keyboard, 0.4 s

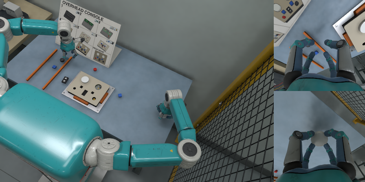R 283 1099 489, 0 100 1, -62 1 -78, 39, tips 0 -26 123, 26 0 122, 0 26 122, -26 0 122. L -289 1058 833, -2 100 0, 92 1 -40, 40, tips 0 27 123, 26 0 123, 0 -27 123, -26 0 123. Base. Camera 1166, 10 86 49, 99 -12 0

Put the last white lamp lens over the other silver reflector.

R> a66 r29 w29 x15
